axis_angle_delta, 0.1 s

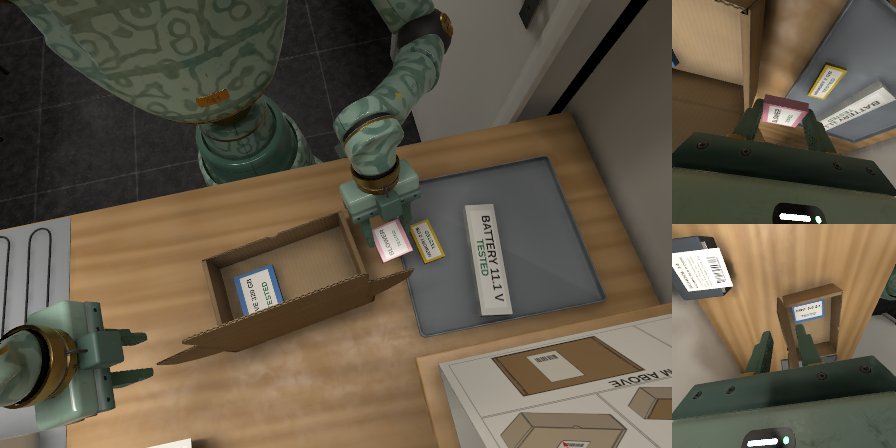R 574 -167 1069, -1 18 -98, -100 2 1, 33. L 495 204 919, 40 2 -92, -3 100 1, 54. Base. Camera 681 84 1578, -33 6 -94, 35 94 -6

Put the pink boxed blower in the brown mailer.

right position: 0.0 0.0 0.0
left position: -1.5 -5.0 0.1; rotation: -0.23 0.74 -0.63 2.4; gripper: 4.2
